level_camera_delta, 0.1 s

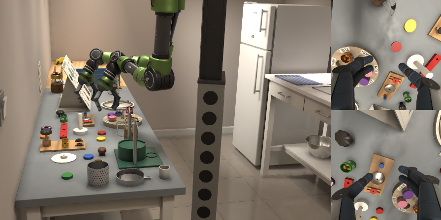R -406 559 2105, 0 100 0, 80 -1 60, 56, tips 0 -37 145, 12 36 147, -12 36 146. L -268 539 1888, 1 100 1, -85 1 -52, 56, tips 0 37 145, 12 -36 147, -12 -36 147. Base. Camera 665, 1 28 96, 100 -3 0

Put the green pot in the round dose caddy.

R434506447500487500501t500500500i500500500m500500500 L494501414499464500501t500500500i500500500m500499500
